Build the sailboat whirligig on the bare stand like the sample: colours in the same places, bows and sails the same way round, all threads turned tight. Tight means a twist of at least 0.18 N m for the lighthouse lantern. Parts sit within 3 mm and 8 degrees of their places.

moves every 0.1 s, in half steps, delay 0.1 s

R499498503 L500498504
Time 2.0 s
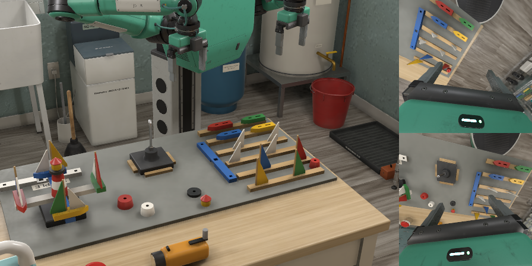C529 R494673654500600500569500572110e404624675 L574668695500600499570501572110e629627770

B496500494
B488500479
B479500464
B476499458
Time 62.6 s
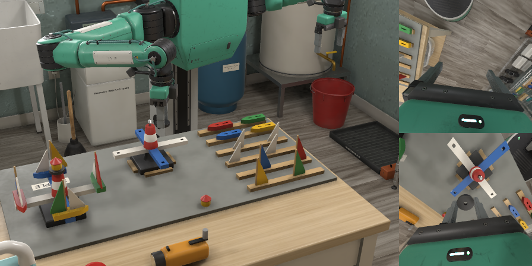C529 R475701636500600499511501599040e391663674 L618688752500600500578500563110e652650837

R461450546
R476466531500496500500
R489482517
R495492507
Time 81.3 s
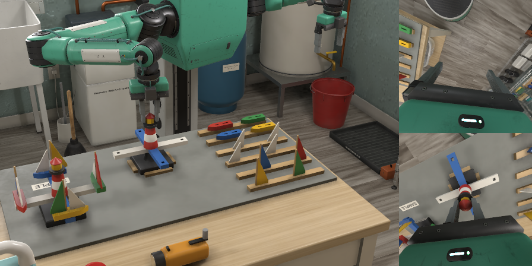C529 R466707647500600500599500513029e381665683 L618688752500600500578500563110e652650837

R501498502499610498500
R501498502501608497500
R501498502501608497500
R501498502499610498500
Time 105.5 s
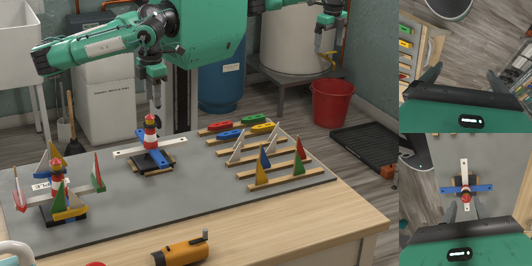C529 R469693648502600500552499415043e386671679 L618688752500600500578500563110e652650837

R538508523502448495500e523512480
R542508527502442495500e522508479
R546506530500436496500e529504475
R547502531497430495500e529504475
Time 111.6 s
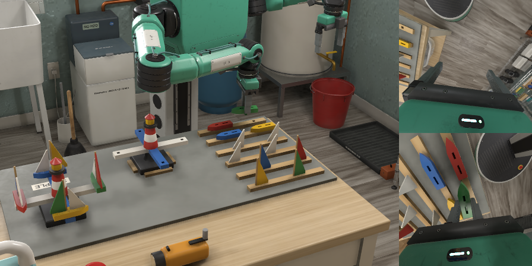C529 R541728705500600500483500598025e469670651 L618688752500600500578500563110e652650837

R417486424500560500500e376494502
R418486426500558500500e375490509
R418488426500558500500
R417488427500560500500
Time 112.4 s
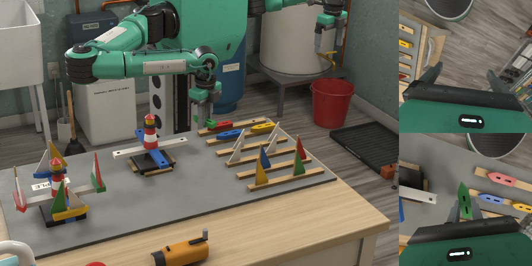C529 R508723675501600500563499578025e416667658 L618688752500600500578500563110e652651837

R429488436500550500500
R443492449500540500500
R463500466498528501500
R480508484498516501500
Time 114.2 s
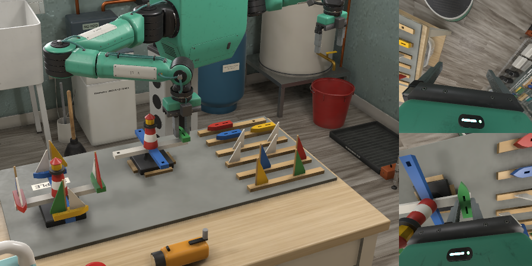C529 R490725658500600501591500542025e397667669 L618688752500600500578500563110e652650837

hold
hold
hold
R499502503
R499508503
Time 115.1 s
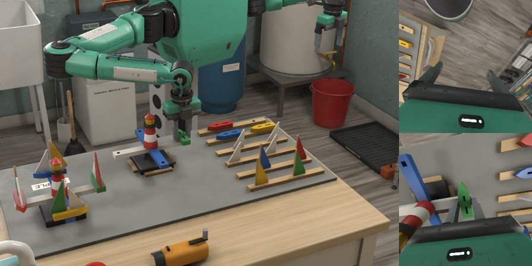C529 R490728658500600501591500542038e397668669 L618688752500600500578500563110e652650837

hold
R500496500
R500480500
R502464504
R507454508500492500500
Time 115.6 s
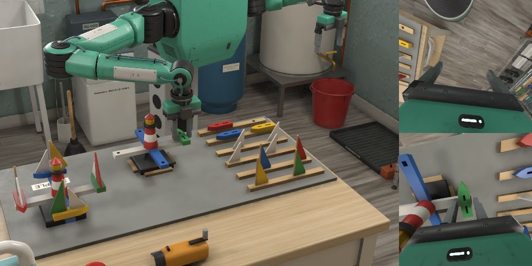C529 R490727658500600501591500542038e397667669 L618688752500600500578500563110e652650837

R517454514500480500504
R531474524500464500500e530490479 Le500500496
R543496533500450500500
R552508537500440500500
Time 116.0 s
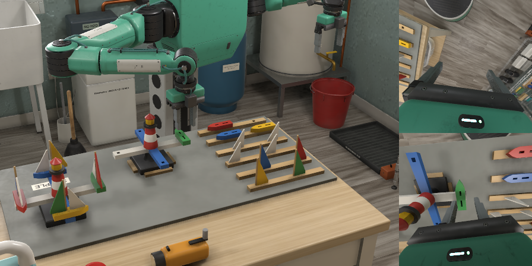C529 R493719660500600501586500552042e401666667 L618688752500600500578500563110e652650837

R554512541499436498500
R555514543499436498500
R556518544500436500500e567504468
R558520543500436500500e572502469
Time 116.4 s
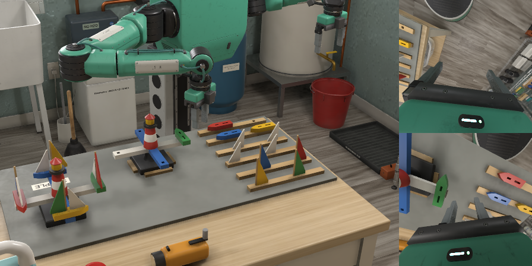C529 R505722669500600500549500587042e412667660 L618688752500600500578500563110e652650837

R557520542499434498500
R555520543499434498500
R554520541500436500500
R551518538500442500500
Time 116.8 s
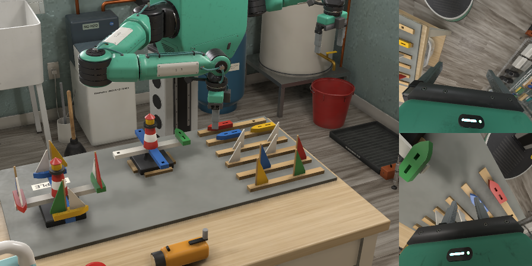C529 R518726678500600500501500600042e428668654 L618688752500600500578500563110e652650837

R546516534502448499500
R532512526502460499500
R520508516499474498500
R509502509499488498500
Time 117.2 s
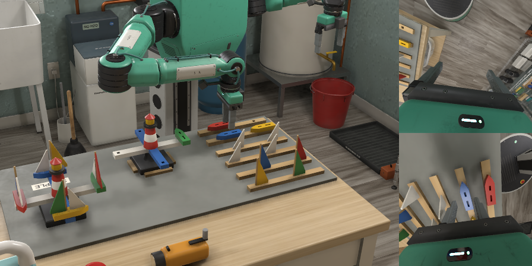C529 R527730684500600501466499594042e441671651 L618688752500600500578500563110e652650837

R500500504500496500500
hold
R498498501
hold
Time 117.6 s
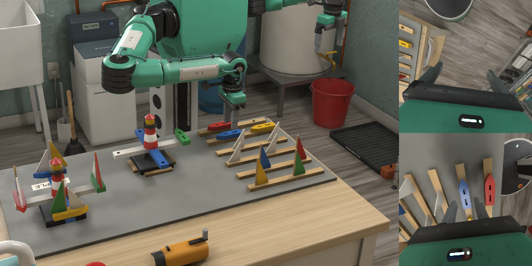C529 R529731686500600500457500590042e443671651 L618688752500600500578500563110e652650837

hold
hold
R497498499
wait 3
R496518502e503506501
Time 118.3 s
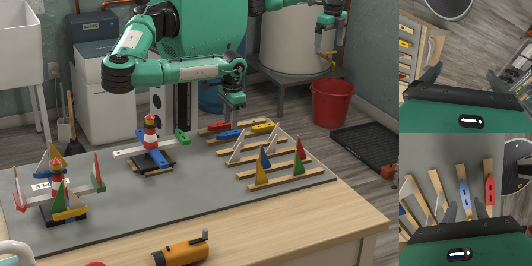C529 R529731685500600500458500591042e443671651 L618688752500600500578500563110e652650837

R496538502e503512501
R496546502
R497540504
R499524503
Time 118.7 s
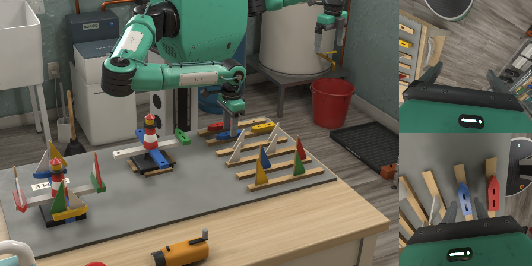C529 R529739686500600500458500591042e443673651 L618688752500600500578500563110e652650837

R498508501
hold
hold
R500498500498500501460
R500498500498500501460
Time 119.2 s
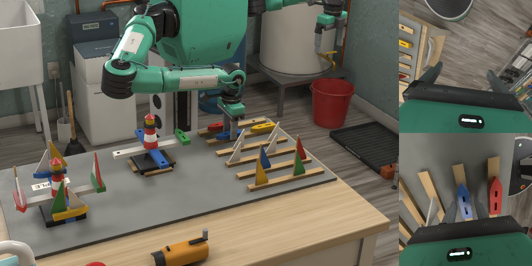C529 R529741686500600500458500591042e443675651 L618688752500600500578500563110e652650837

R499498503500500500460
hold
hold
R498500501499500498472
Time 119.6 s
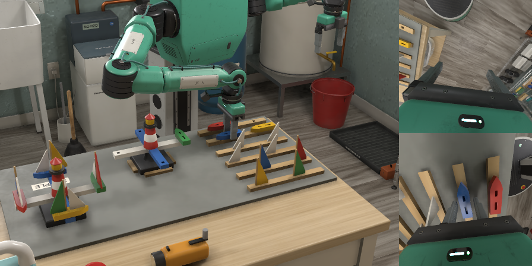C529 R529741686500600500458500591028e443675651 L618688752500600500578500563110e652650837

R498496501
R498482501
R496464502
R487446498
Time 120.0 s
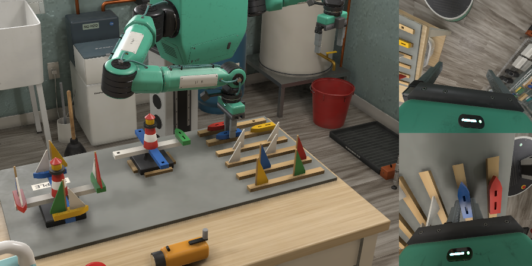C529 R529739686500600500458501591025e443674651 L618688752500600500578500563110e652650837

R472436495
R442442491
R416456484
R403464480e391478530
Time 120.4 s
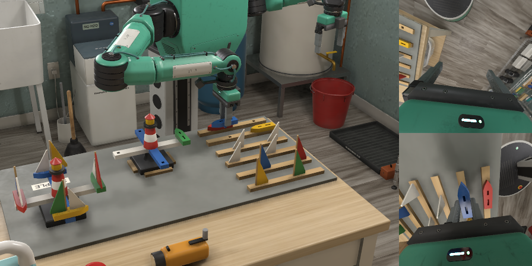C529 R523727684501600499458501591025e435669652 L618688752500600500578500563110e652650837

R401468481
R406474483501500502500
R414482485
R437490489
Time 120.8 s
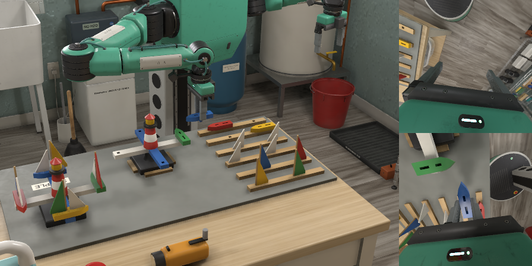C529 R502721680501600500458501591025e410666661 L618688752500600500578500563110e652650837

R458496494
R468498495500500500500
R465500494
R442500491
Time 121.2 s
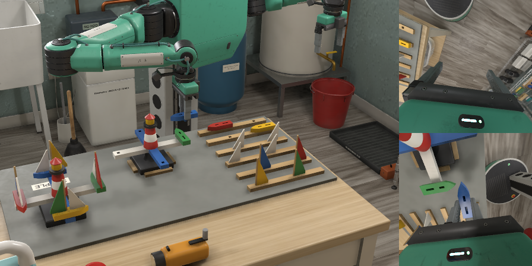C529 R491720678500600500458500591025e398665669 L618688752500600500578500563110e652650837

R419500485
R402500483
R399500482
R404500482
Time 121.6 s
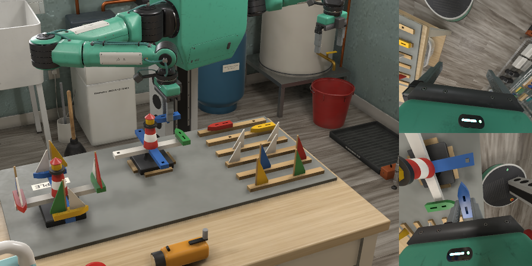C529 R475720675501600500458501591025e381665683 L618688752500600500578500563110e652650837

R413502484e441502583
R440508490e463504557
R465512494e481502528
R485508497e494500510
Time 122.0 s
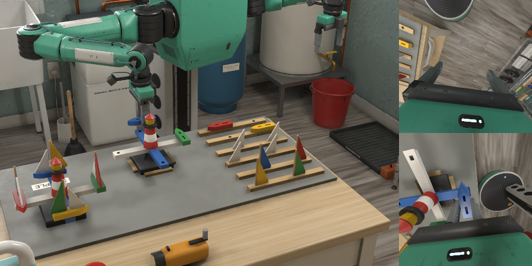C529 R457721671501600500458501591025e368665702 L618688752500600500578500563110e652650837

hold
hold
hold
hold
hold
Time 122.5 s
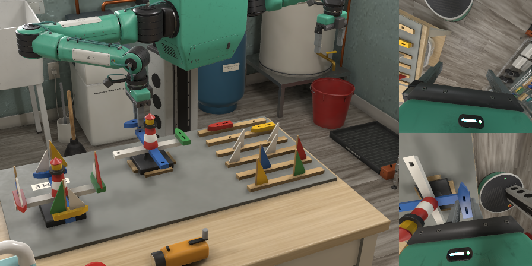C529 R455722671501600500458500591025e367665703 L618688752500600500578500563110e652650837

R502500504
hold
R499498503
hold
hold
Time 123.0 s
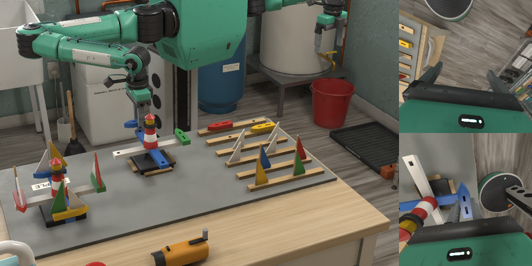C529 R455723671501600500458500591025e367665703 L618688752500600500578500563110e652650837

R500502500
R500506500
R501510502
R499512503
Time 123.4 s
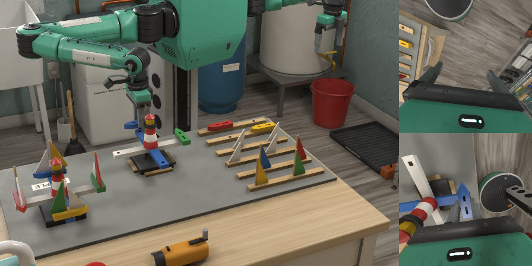C529 R455724670501600500458500591025e368665703 L618688752500600500578500563110e652650837

R499512503
R499512503
hold
hold
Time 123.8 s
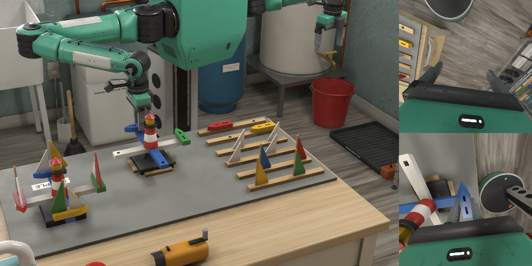C529 R455726671501600500458500591025e368665703 L618688752500600500578500563110e652650837

R499498503
hold
R499500503
R499504503
R498508501
R499508503
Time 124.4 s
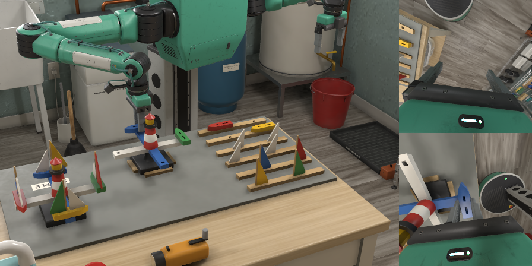C529 R455728671501600500458501591025e368665703 L618688752500600500578500563110e652650837

R501504502500500500513
hold
hold
hold
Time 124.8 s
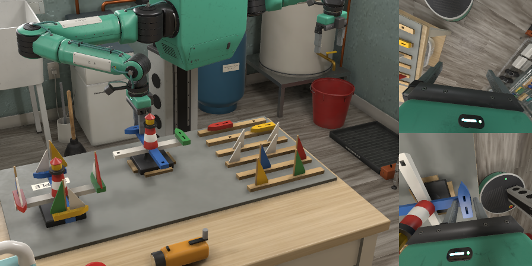C529 R455729670501600500458500591038e368665702 L618688752500600500578500563110e652650837

R499496503
R499482503
R502464504
R514454508
R528456514500500500504
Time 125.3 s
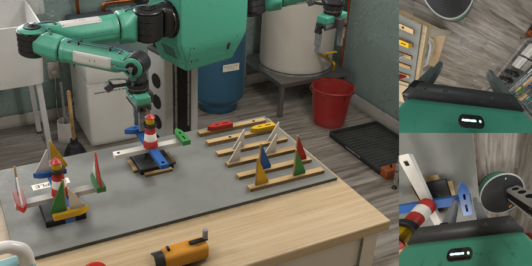C529 R456725671501600500458500591038e368665703 L618688752500600500578500563110e652650837

R556476527
R578498537
R589510542
R593514545
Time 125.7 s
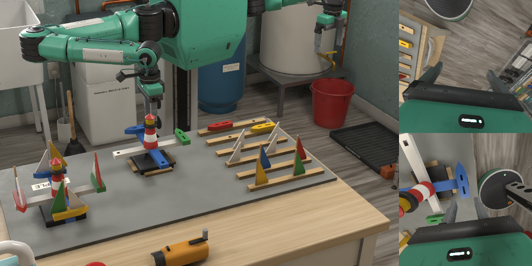C529 R464720675501600500458500591042e375665692 L618688752500600500578500563110e652650837

R592516547e593506403
R591518546e605504408
R591518546e615502414
R591518546
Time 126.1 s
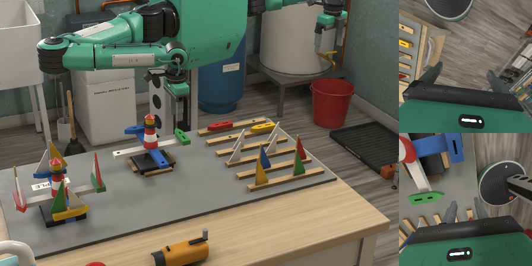C529 R487724685500600500458500591042e395666671 L618688752500600500578500563110e652650837

R591516546
R590516544
R588516543
R582516542
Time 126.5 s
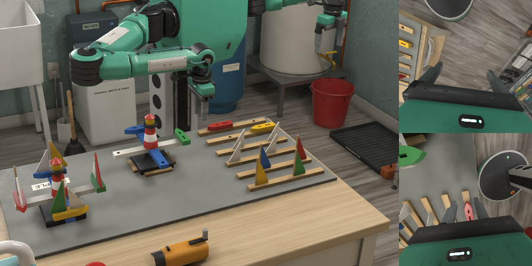C529 R504727693500600500458500591042e422669656 L618688752500600500578500563110e652650837

R563512532
R541508521e561502491
R518502513
R505498504
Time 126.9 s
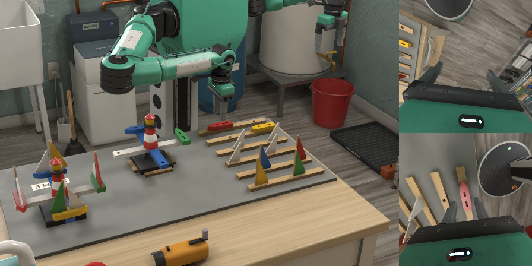C529 R520731701500600500458500591042e443671651 L618688752500600500578500563110e652650837

hold
hold
hold
hold
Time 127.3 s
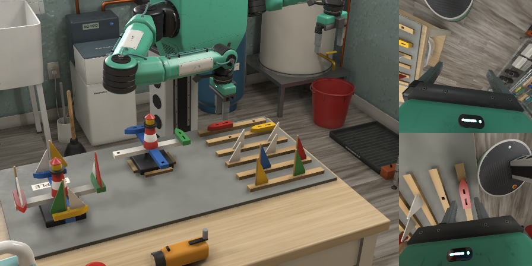C529 R522731702501600500458500591042e444671651 L618688752500600500578500563110e652650837

R498500501
R497500499
hold
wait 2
R496518502
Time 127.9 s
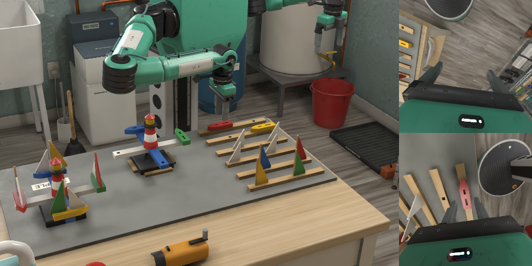C529 R522731701501600500458500591042e444671651 L618688752500600500578500563110e652650837

R496538502499500503500
R496544502
R498538501
R498524501
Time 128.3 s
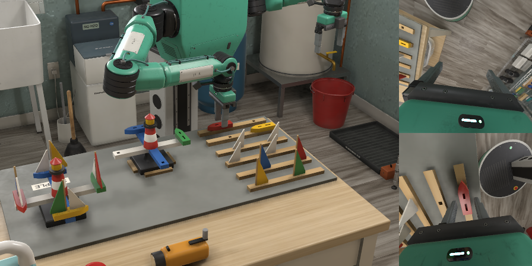C529 R522738702499600500458500591042e444675651 L618688752500600500578500563110e652650837

R498508501499500498460
R498500501499500498460
R498500501500500500460
hold
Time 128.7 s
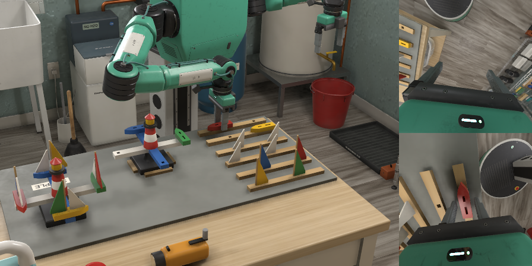C529 R522741702500600500458500591042e444676651 L618688752500600500578500563110e652650837

hold
R498498501500500500470
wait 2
R498494501
R499480503
